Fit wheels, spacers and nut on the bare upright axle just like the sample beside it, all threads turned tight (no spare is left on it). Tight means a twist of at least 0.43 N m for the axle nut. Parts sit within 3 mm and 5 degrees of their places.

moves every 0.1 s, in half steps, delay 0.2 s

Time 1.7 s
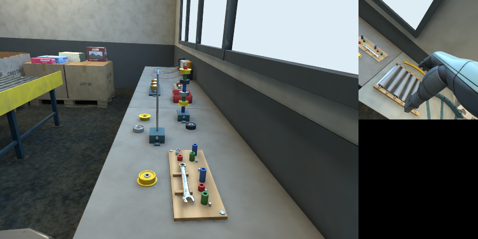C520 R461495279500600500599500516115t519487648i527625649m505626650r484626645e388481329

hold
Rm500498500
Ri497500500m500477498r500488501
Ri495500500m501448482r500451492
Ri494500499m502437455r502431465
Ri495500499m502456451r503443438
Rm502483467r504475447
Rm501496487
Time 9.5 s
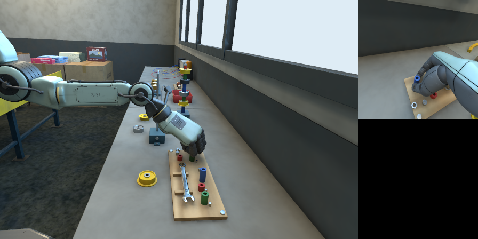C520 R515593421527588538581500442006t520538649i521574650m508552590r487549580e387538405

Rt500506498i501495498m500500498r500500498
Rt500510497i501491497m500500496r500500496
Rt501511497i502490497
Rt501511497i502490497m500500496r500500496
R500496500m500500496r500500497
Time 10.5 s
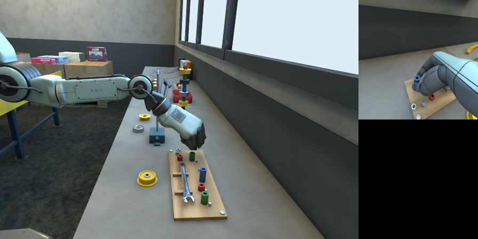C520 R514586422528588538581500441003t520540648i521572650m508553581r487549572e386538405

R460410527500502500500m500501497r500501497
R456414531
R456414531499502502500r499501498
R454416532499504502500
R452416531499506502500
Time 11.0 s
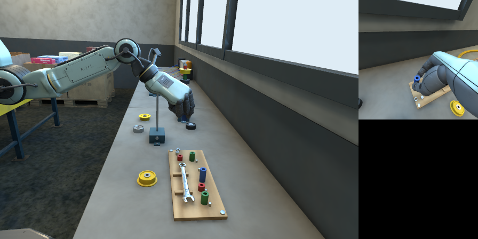C520 R503561429529588538580499440003t520540648i521572650m508554576r487550568e380541408

R452416531499506502500
R453416534499504502500
R451420535501504503500
R448420536501504503500
R445430539
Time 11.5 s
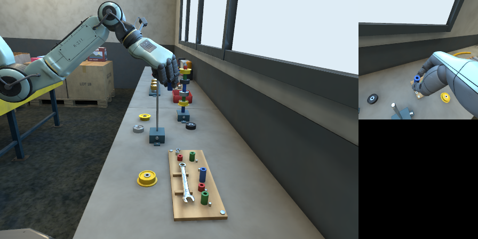C520 R490538437531588536577499436003t520540648i521572650m508554576r486551567e379540413

R444444541
R453470534500500500500
R465494525
R482504514
hold
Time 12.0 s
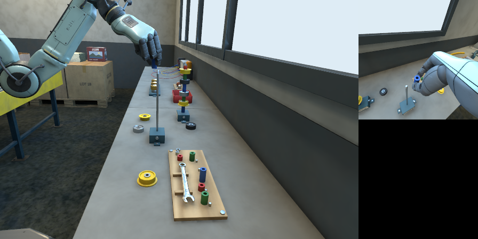C520 R475524447531588535576499435003t520540648i521572650m508554576r486551567e380539420

hold
hold
R510500512
R519502524
R522502527
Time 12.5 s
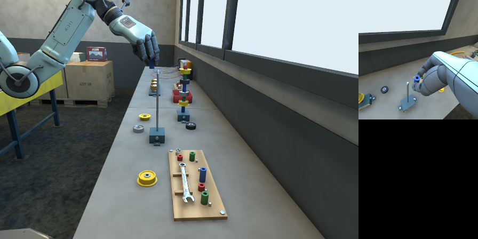C520 R474524448531588535576500435003t520540648i521572650m508554576r486551567e379540420

R521500525
R510500514
hold
hold
hold
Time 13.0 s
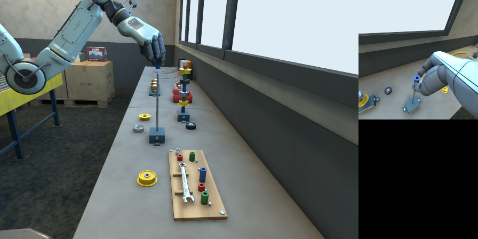C520 R479525454531588535576500435003t520540648i521572650m508554576r486551567e382537423

R502500501
R502504501
R500506500
R500508500
R500508500
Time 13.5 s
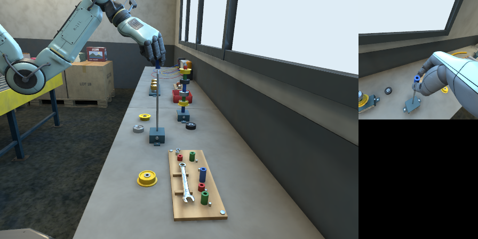C520 R479525454531588535576500435003t520540648i521572650m508554576r486551567e382537423

R500510500
R500510500
R500508500
hold
hold
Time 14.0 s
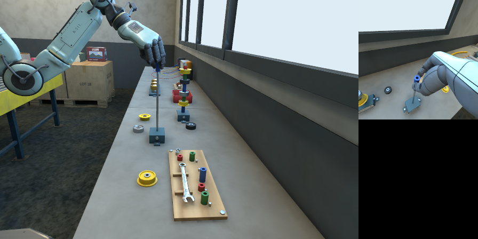C520 R479528454531588535576500435003t520540648i521572650m508554576r486551567e380538423

hold
R500522500
R500550500
R500578500
R498596499
R498604499
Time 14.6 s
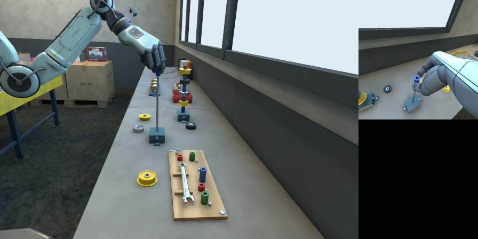C520 R479533454531588535576500435003t520540648i521572650m508554576r486551567e377540421

R500606500
R500608500
R498606499
R498602499
R500598500
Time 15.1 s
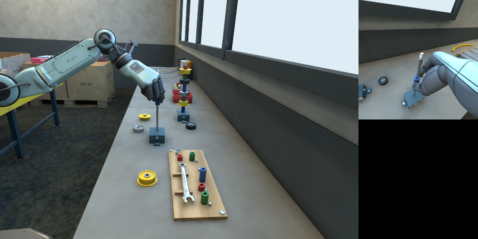C520 R479562454530588535576500435003t520540648i521572650m508554576r486551567e365546415

R500576500
R500550500
R498526499
R498508499
hold
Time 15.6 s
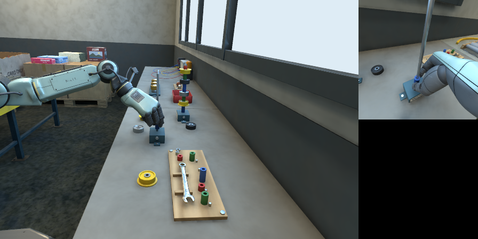C520 R479585455531588536576500435003t520540648i521572650m508554576r486551567e360547412

hold
R500500500t501508498i501492498r500501500
R500502500t500503499i500497499r500501500
Rt500499500i500501500r500499500
R500502500r500499500
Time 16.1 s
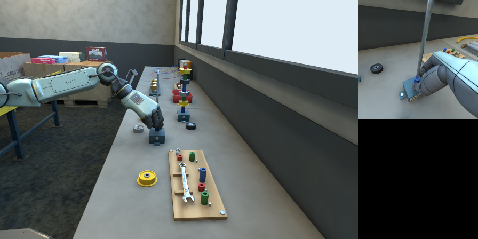C520 R479586454531588535576500435003t520540648i521572650m508554576r486551567e359547412

Rt500499500i500501500
hold
Rt500497500i499503500
Rt500493500i499507500m500500502r500499504
Rt500493500i499507500m500497505r500499506
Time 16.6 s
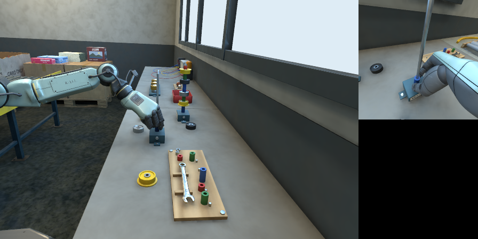C520 R479587454531588535576500435006t520538649i521574650m508554576r486551567e359547412

Rm500499508r501498509
Rm500500505r501499507
R494490493t500498500i500502500m500500503r500499505
R486476482t500495500i499504500m500500503r500500503
R481470459502500501500t500492500i499508500
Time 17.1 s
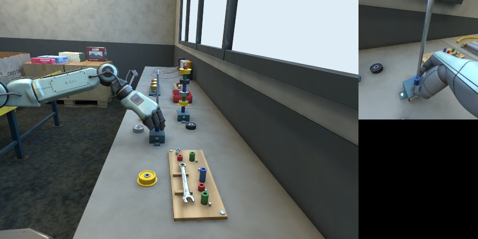C520 R479587454531588535576500435017t519531649i520582650m508552583r487548577e359547412

R481472431t500490500i499510500m500500503
R485484409503502499500t500489500i500511500m500500503
R493494401t500489500i500510500
R497502401501502498500t500489500i500510500m500501502
R500508399t500489500i500510500
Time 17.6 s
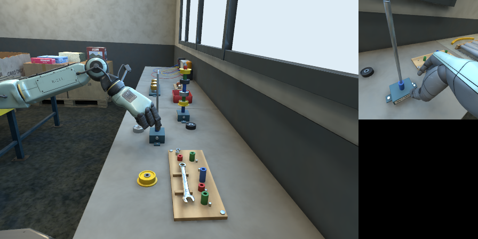C520 R474580440531588537575501434034t519520649i519593650m508552588r487548579e352549406

R501510400t500492500i500508500
R503512401
R503514401497502501500
R503516401
R503516403497500501500
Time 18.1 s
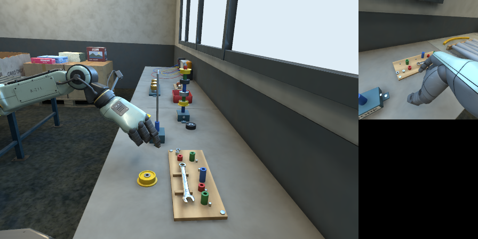C520 R474582412532587537575501434056t519505649i519607650m508553590r487548580e346550401

R502514404497498501500
R501512419
R500508442
R502506467
R501502487
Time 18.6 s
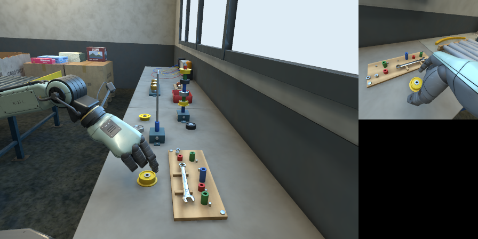C520 R475586385531588537576501435056t519505649i519608650m508553590r487548580e348550398

hold
hold
hold
R505510504t500504500i500498500
R507522509t500506500i500496500
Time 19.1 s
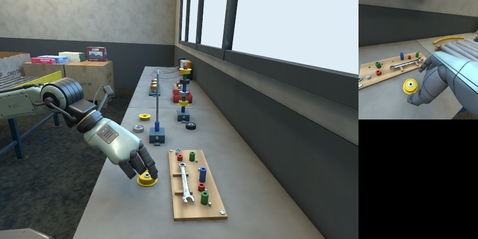C520 R475587381531588536575500434056t519505649i519608650m508553590r487548580e349550398

R510530512
R512534513t500505500i500496500
R510530512t500504500i500496500
R509524510t500504500i500496500
R506514507t500504500i500496500
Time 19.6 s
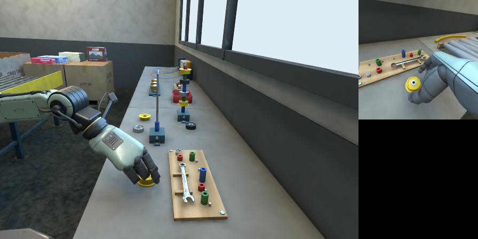C520 R477593383531588536575501434048t519511649i519603650m508553590r487548580e350550398

R503506503t500504500i500496500
R502502501t500504500i500496500
Rt500504500i500495500
R500500500t500504500i500495500
Rt500504500i500495500
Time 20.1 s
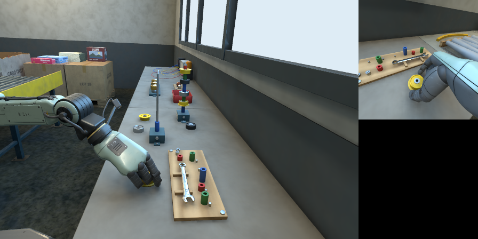C520 R479597385531588536575500434038t519517649i519597650m508553590r487548580e351550398

Rt500503500i500494500
Rt500503500i500494500
Rt500504500i500494500
Ri501494500
Ri501495499
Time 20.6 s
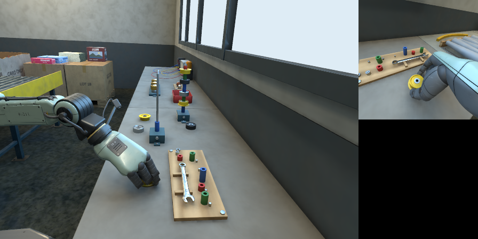C520 R479597385531588536575500434029t519522649i519588650m508553590r487548580e351550398

Rt501509499i501490498m500500497r500500497
Rt502516497i502484496m500499496r500500496
Rt502517496m500500496
Rt501518496i502483496m500500496r500500497
Rm500500496r500500497
